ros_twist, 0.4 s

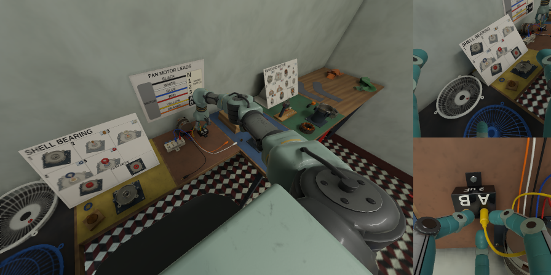R 665 -366 63, 13 -1 -99, 54 84 6, 23, tips 0 -20 147, 16 9 146, -17 9 146. L 285 509 375, 80 -54 -25, -50 -84 21, 142, tips 0 82 147, 71 -41 147, -71 -41 147. Base. Head -33 48. Camera 92 -42 675, 56 -37 -74, -54 -84 0

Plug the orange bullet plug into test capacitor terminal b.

right_twist: {linear: {x: -0.087, y: -0.067, z: 0.056}, angular: {x: -0.22, y: 0.08, z: 0.18}}
right_gripper: {position: 0.027}
right_thumb: {thumb_x: 0.000, thumb_y: 0.004, thumb_z: 0.000}
right_index: {index_x: -0.006, index_y: -0.004, index_z: 0.000}
right_middle: {middle_x: 0.004, middle_y: -0.002, middle_z: -0.001}
left_twist: {linear: {x: -0.003, y: 0.001, z: 0.000}, angular: {x: 0.00, y: 0.00, z: 0.00}}
left_gripper: {position: 0.142}
left_thumb: {thumb_x: 0.000, thumb_y: 0.000, thumb_z: 0.000}
left_index: {index_x: 0.000, index_y: 0.000, index_z: 0.000}
left_middle: {middle_x: 0.000, middle_y: 0.000, middle_z: 0.000}
cmd_vel: {linear: {x: 0.000, y: 0.000}, angular: {z: 0.000}}
head: {pan: 0.00, tilt: 0.00}
